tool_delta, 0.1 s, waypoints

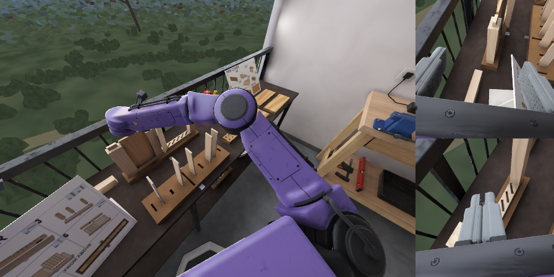R -232 394 490, 12 58 81, 99 -1 -14, 5. L -538 305 166, 43 49 76, 82 15 -56, 94. Base. Camera 1484, 0 73 68, 100 0 0

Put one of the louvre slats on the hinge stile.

R511476516495501504495 L499499500499501501500 B500500500
